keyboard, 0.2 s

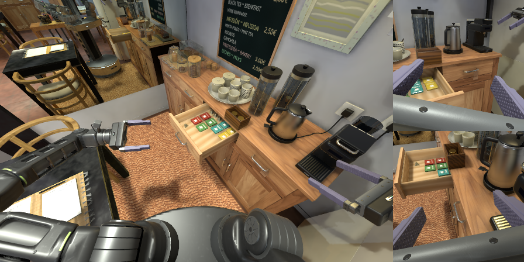R 427 440 188, -29 50 82, 89 -18 42, 110. L -216 487 388, 99 7 13, 12 21 -97, 110. Camera 1510, 0 77 64, 100 0 0

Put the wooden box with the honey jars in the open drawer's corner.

-
